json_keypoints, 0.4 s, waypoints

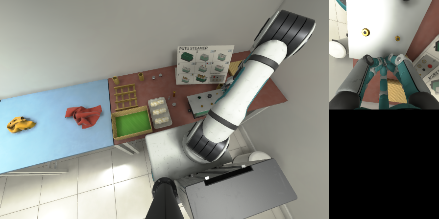R 387 -410 130, 0 0 -100, 76 -65 0, 10, tips 0 -12 146, 15 -5 147, 9 13 146, -8 9 145, -10 -4 145. Base. Camera 0 168 937, 42 -11 -90, -27 -96 0
{"arm": {"points": [386.7, -409.5, 249.6, 375.2, -399.8, 129.6, 398.3, -419.6, 129.6], "thumb": [0.0, -12.1, 145.7], "index": [14.8, -4.9, 146.6], "middle": [8.6, 12.8, 146.2], "ring": [-8.2, 9.0, 145.4], "little": [-10.2, -4.2, 145.1]}, "base": [0.0, 0.0, 0.000]}

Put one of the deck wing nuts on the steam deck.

{"arm": {"points": [387.2, -409.5, 244.6, 382.3, -400.5, 124.7, 391.8, -418.1, 124.6], "thumb": [0.0, -9.7, 144.5], "index": [9.4, -3.0, 143.6], "middle": [6.0, 8.0, 143.6], "ring": [-4.6, 8.1, 144.0], "little": [-9.0, -3.1, 144.1]}}
